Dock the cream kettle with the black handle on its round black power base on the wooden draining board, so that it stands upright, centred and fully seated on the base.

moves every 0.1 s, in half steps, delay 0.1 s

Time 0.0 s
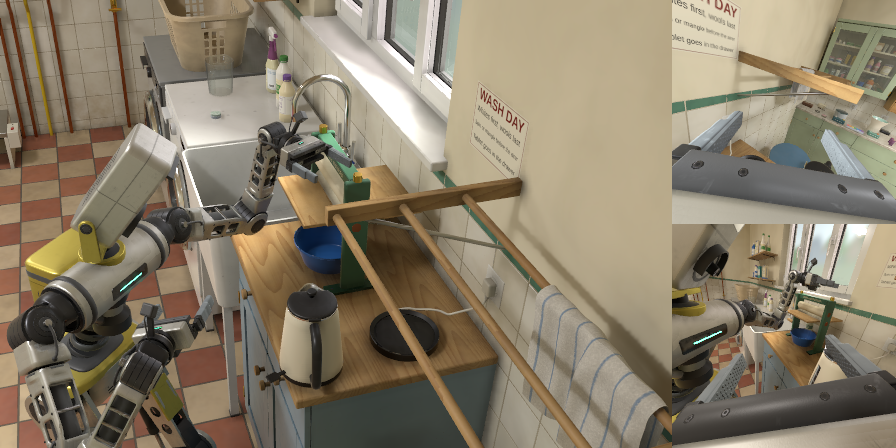C533 R429750558519507598592465485110e384809498 L505724655572507431431497428110e447789703

hold
R500496500 L500496500
R500484500e500484500 L500484500e500484500
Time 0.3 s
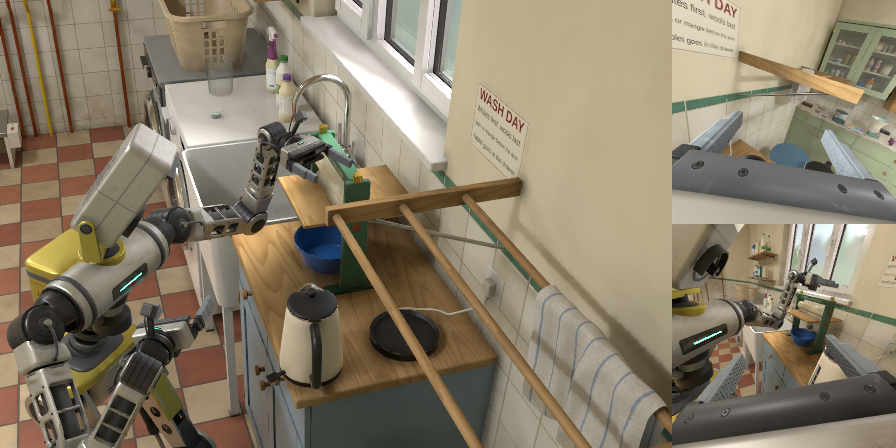C533 R429750558519507598592465485110e384809498 L505724655572507431431497428110e447789703

R500468500e500466500 L500468500e500468500
R500454500e502456498 L500454500e500454502
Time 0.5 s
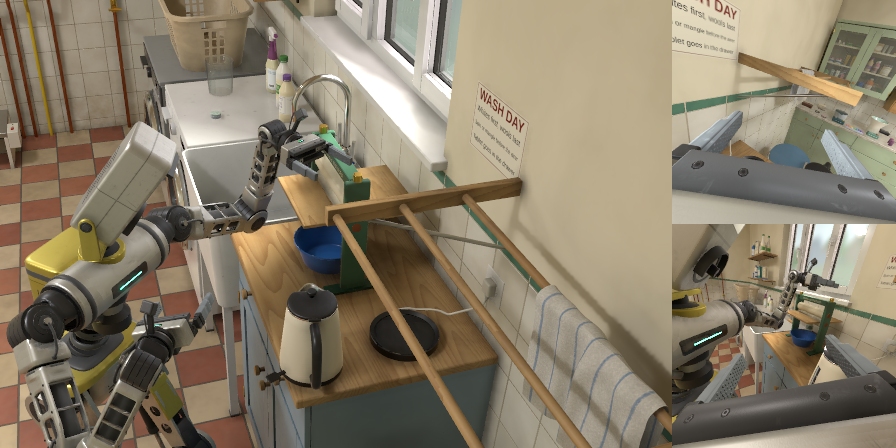C533 R430747558519507598592465485110e384807498 L505722655572507431431497428110e447788703

R500450500e506452496 L500448500e500448504
R500454500e502456498 L500454500e500454502
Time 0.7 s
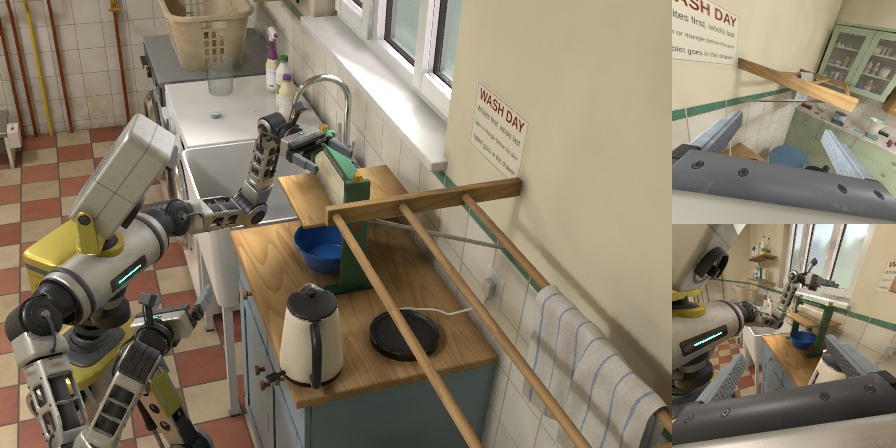C533 R429742558519507598592465485110e384802498 L505716655572507431431497428110e447783703

R500458500e500458500 L500458500e500460500
R500458500e500460500 L500460500e500460500
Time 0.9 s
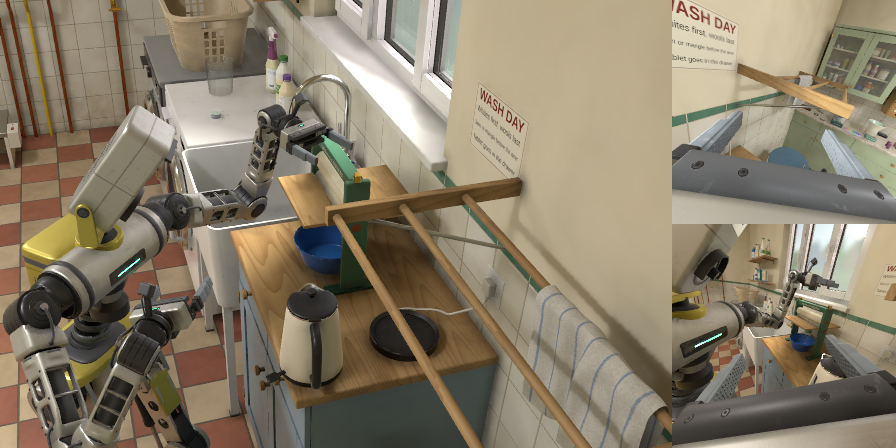C533 R429737558519507598592465485110e385797498 L505711655572507431431497428110e447777704

R500462500e500462502 L500462500e500462500
R500464500e498462502 L500464500e500464498
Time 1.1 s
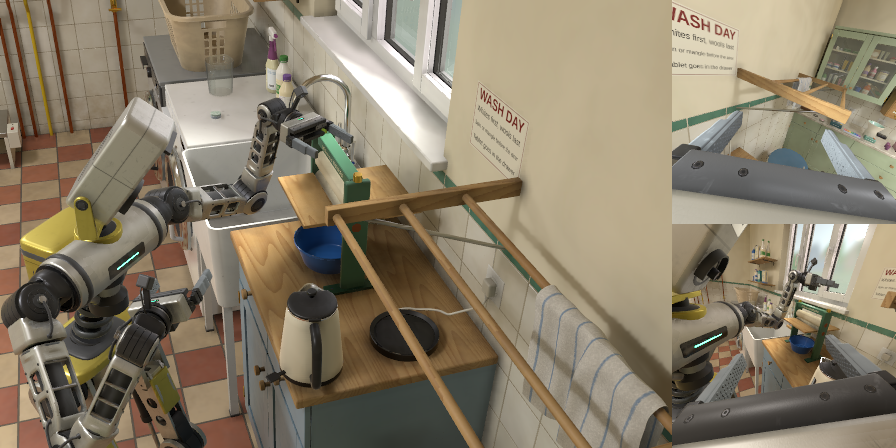C533 R429731558519507598592465485110e385791498 L505706655572507431431497428110e447771704

R500462500e498462500 L500462500e500464498
R500468500e496466502 L500468500e500468496
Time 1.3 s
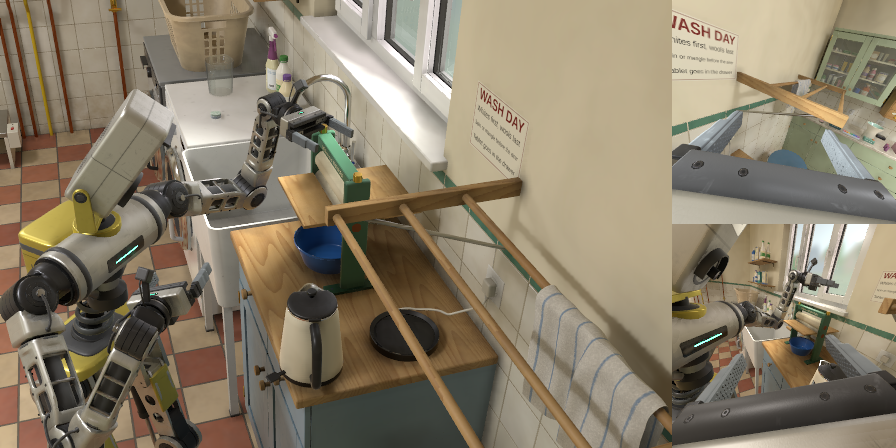C533 R429727558519507598592465485110e385786498 L505702655572507431431497428110e447767704

R500482500e494478504 L500482500e498482494
hold
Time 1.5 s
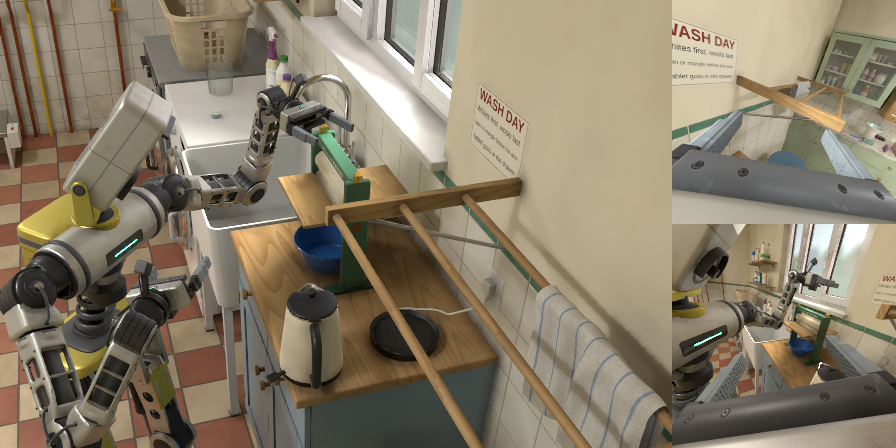C533 R429725558519507598592465485110e384785498 L505699655572507431431497428110e447765703

hold
hold
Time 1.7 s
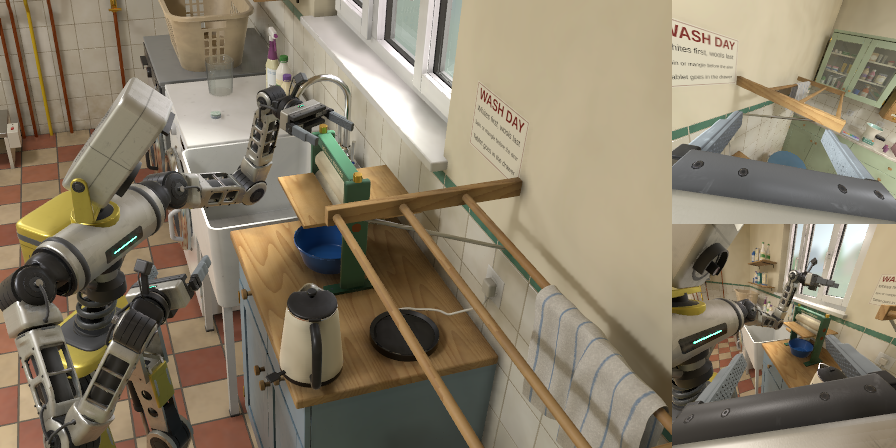C533 R429725558519507598592465485110e384784499 L505699655572507431431497428110e447765703

hold
hold
hold
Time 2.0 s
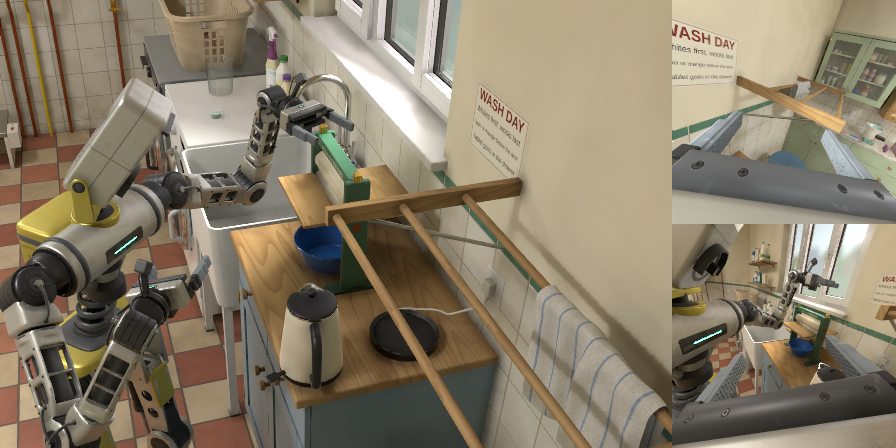C533 R429725558519507598592465485110e384784499 L505699655572507431431497428110e447765703

Le513504487
Le522508478
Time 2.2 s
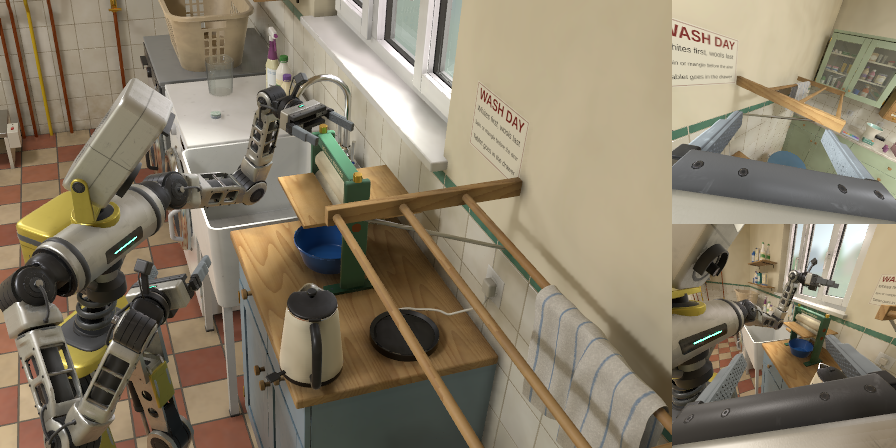C533 R429725558519507598592465485110e384784499 L505699655572507431431497428110e447765703

L500500498500500500460e522506478
L497500490502506502460e515500487
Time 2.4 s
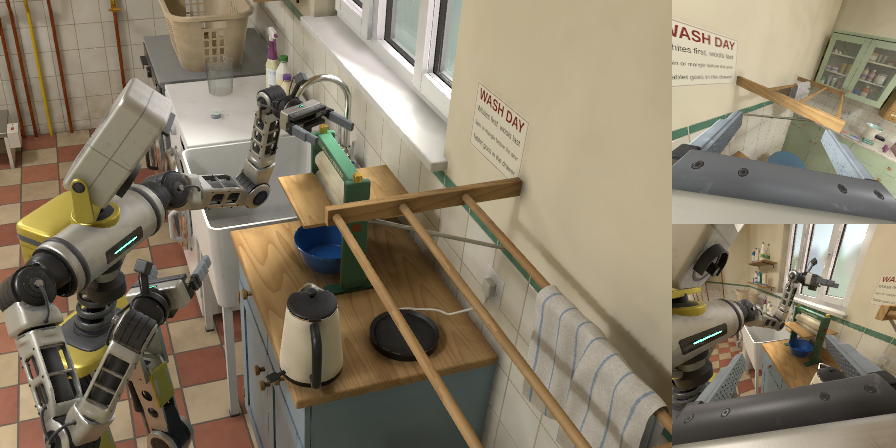C533 R430725558519507598592465485110e384784499 L505699655572507431431497428110e450765700

L493496481502512504460e508488499
L490496471504520506488e503478508
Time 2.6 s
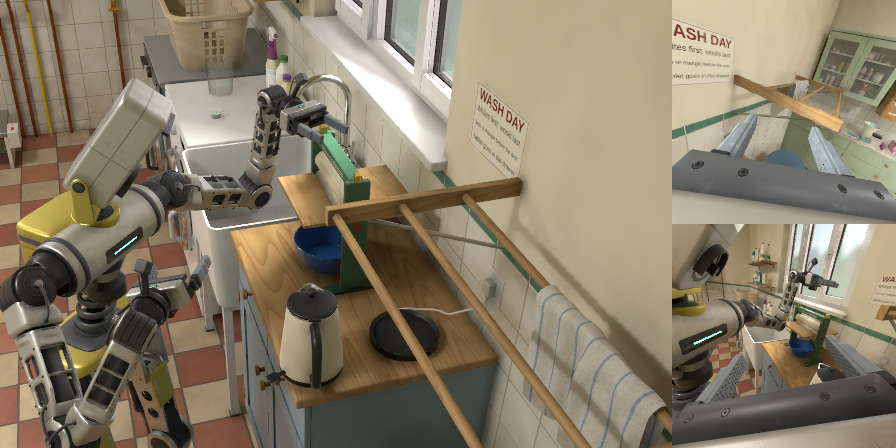C533 R429725558519507598592465485110e384784499 L505699653570508429429497430063e451766699

L487496461506526506500
L484494453507530509500
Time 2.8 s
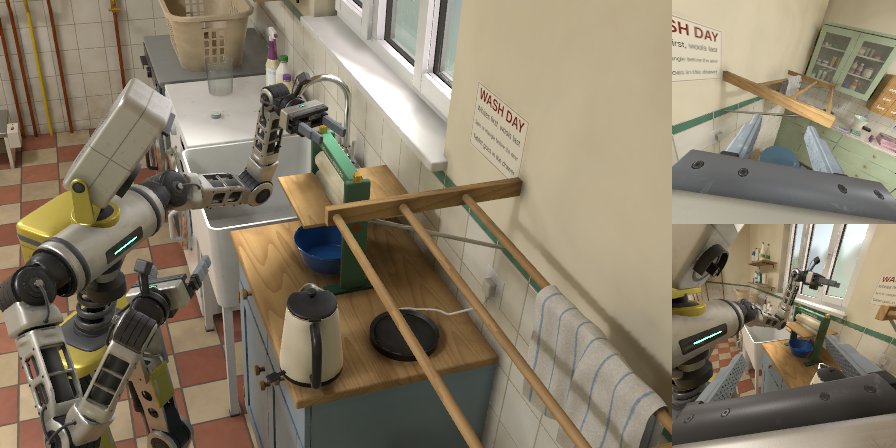C533 R429725558519507598592465485110e384784499 L504699650563511424423496436060e452763700

L482494446507532509500
L480494444509532509500
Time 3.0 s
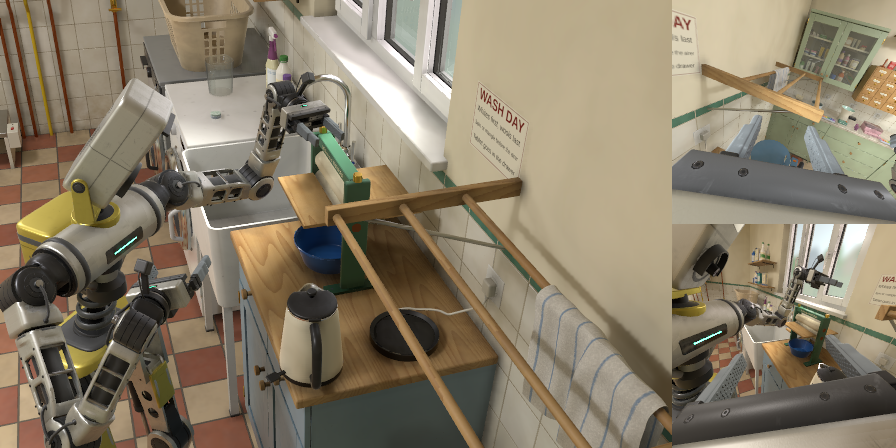C533 R429725558519507598592465485110e384784498 L502698644554516417417495445060e452759701

L480496444509534511500
L478498444509534511500e514454497
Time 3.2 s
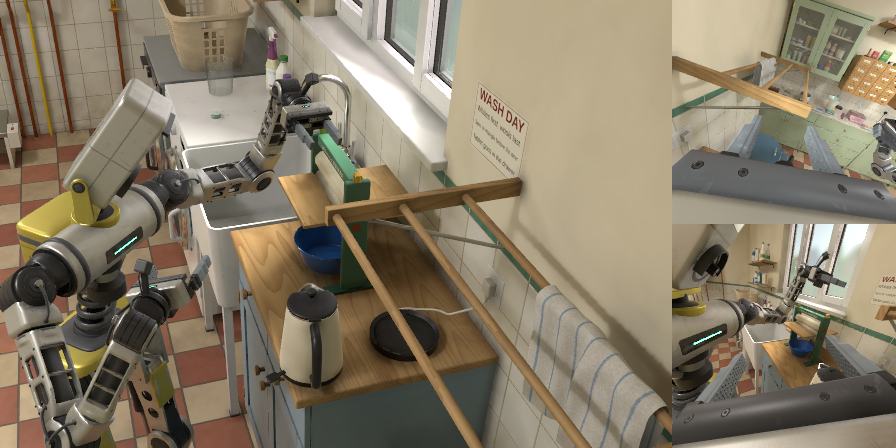C533 R429725558519507598592465485110e384784498 L500698638542521412411494455060e453754702

L478500442511532511500e530464478
L477502438513532511500e539468467
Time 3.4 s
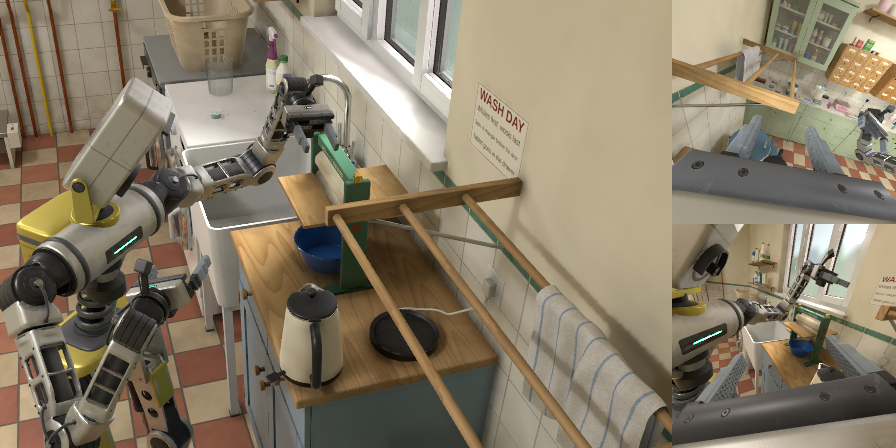C533 R429725558519507598592465485110e384784499 L497698632530525408406491467060e454749703

L473506434513532511500e543472457
L465512427517530509500
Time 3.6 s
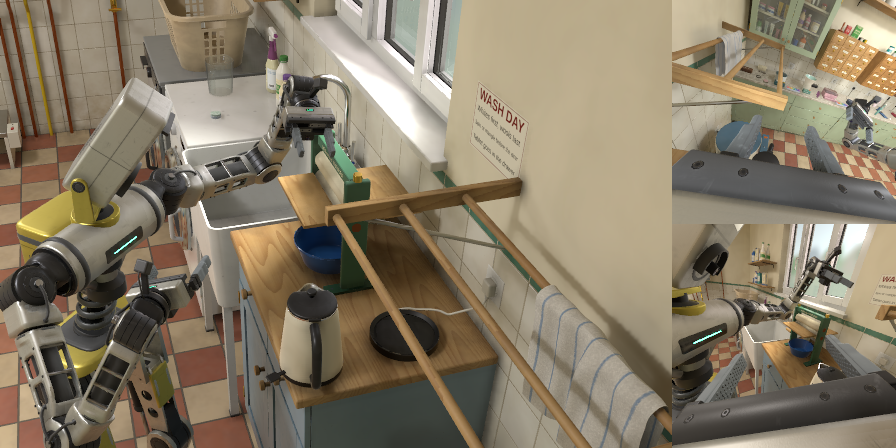C533 R429725558519507598592465485110e384784499 L495698625518531407403488478060e458745699

L460518423521526508500
L456530420524522506500
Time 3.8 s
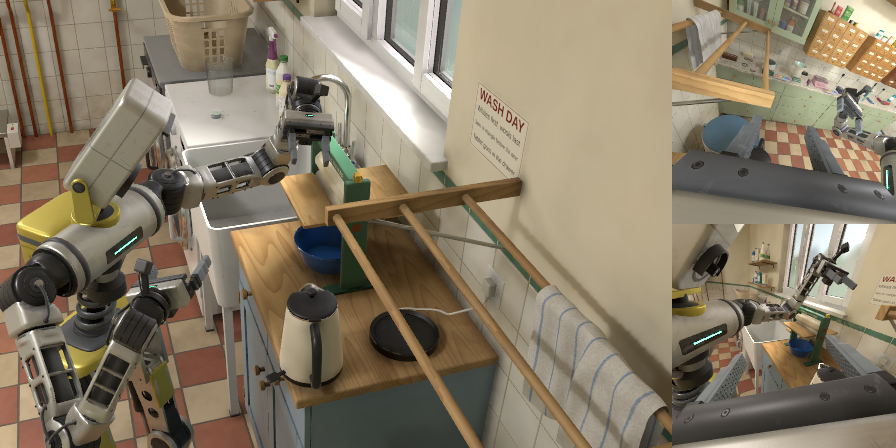C533 R430725558519507598592465485110e384784498 L491700617506538408402486488060e463743693

L454542420526516502500
L456554424530508496500
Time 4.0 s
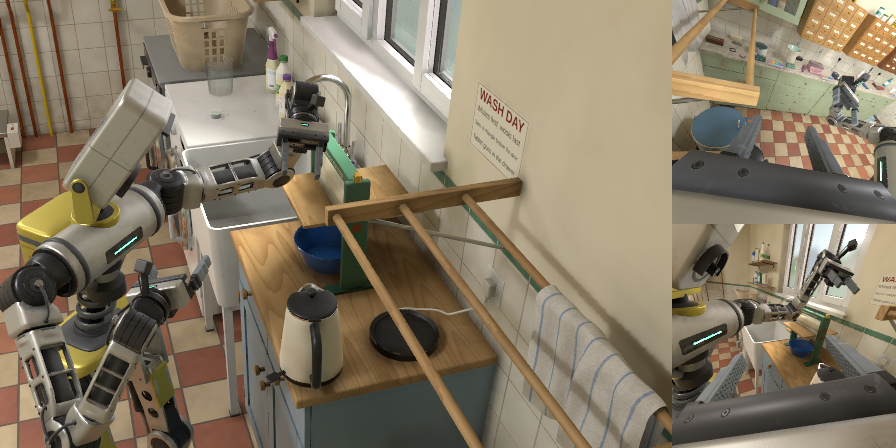C533 R429725558519507598592465485110e384784498 L486703608498547412401485494060e467741687

L461562433533502492500
L470566442533496490500
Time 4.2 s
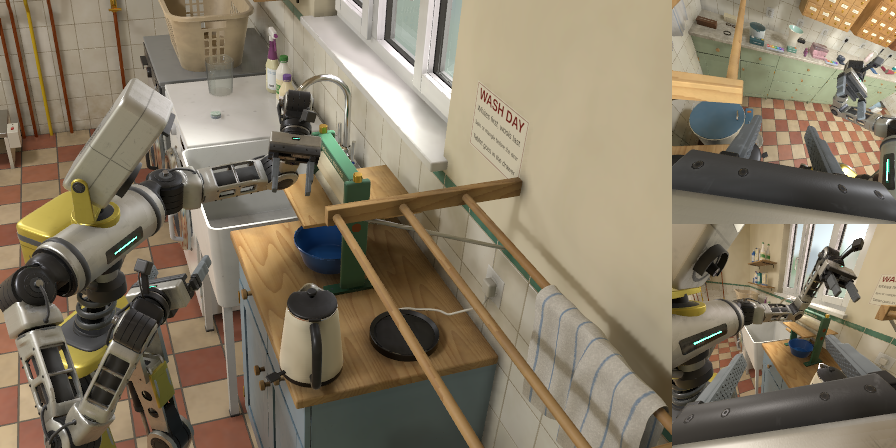C533 R429725558519507598592465485110e384784498 L481710600498557418401488495060e470740682

L480566450533492488500
L487566459533492488500
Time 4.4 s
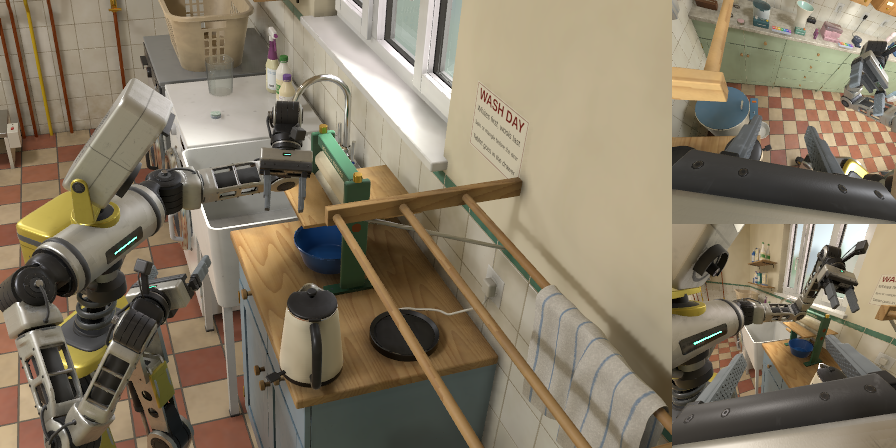C533 R429725558519507598592465485110e384784498 L478717594502567426401493491060e472739678

L493566463533492488500
L500566468533490488500
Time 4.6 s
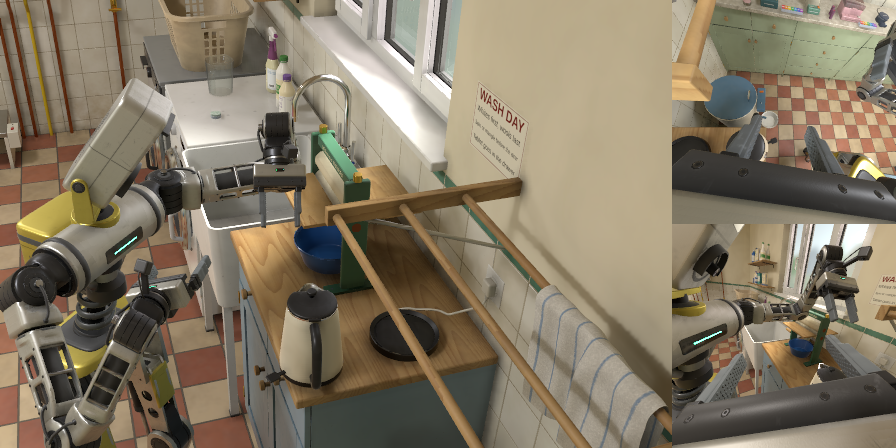C533 R429725558519507598592465485110e384784498 L477724589507576435401499488060e474737674

L504566472533490488500e511486463
L510566477533490488500e506476470
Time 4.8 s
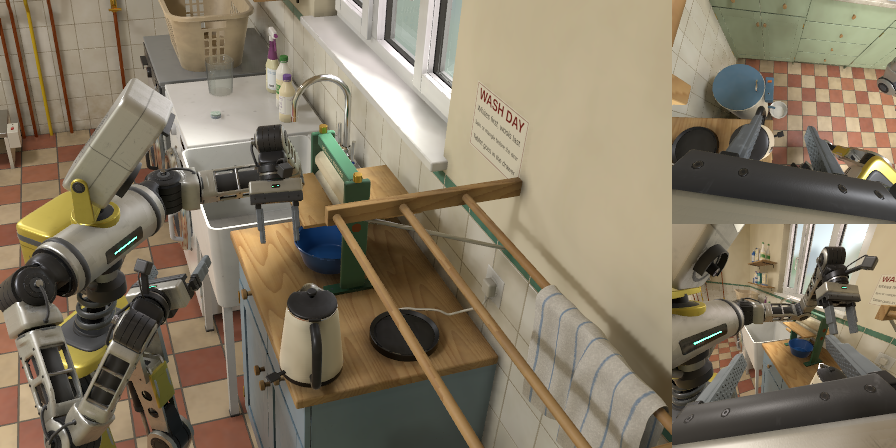C533 R429725558519507598592465485110e384784498 L477732586513583446401505484060e475736669

L513568481533490488500e504472476
L517568483533490488500e504474472
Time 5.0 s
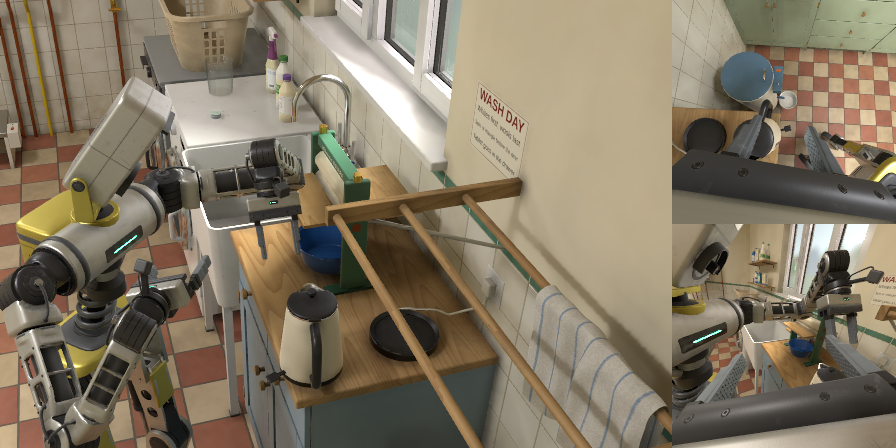C533 R429725558519507598592465485110e383784499 L478739583518588457402511481060e476733666

L519568483533492488500e502468468
L521570486533492490500e503476464
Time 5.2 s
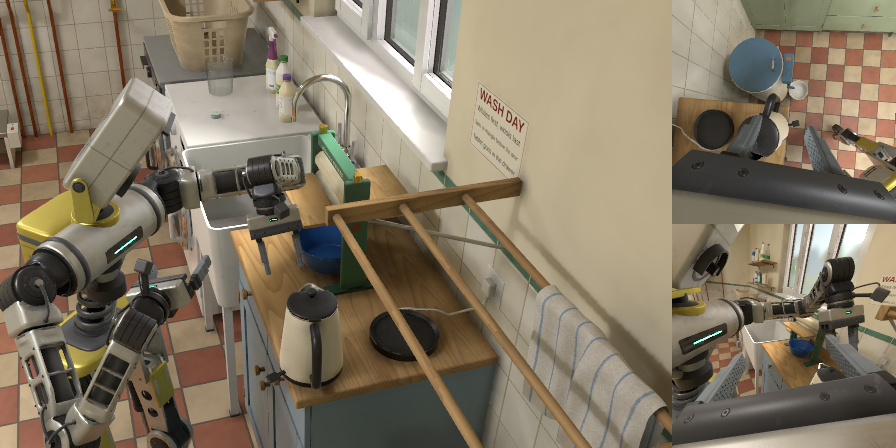C533 R430725558519507598592465485110e384784499 L480747582524592469404518480060e476730662

L525568488533490490500e501476456
L527568490533490490500e502480452
